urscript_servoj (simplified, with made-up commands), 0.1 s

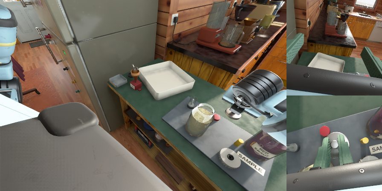R joints 103 14 -76 85 -137 93 77, 635 -55 189, 55 -13 -82, -22 -98 1, 15. L joints 40 72 48 119 -95 70 8, 422 478 568, 97 -22 -7, -22 -97 -5, 110. Torso joints 425. Base. Camera 168 51 556, 55 45 -70, 63 -78 0
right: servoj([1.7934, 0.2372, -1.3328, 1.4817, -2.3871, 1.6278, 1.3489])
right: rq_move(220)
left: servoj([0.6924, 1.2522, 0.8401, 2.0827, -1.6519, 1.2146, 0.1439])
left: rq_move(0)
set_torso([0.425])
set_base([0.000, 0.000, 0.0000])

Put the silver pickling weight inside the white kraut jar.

right: servoj([1.8304, 0.2370, -1.3055, 1.5924, -2.3338, 1.6482, 1.2872])
right: rq_move(254)
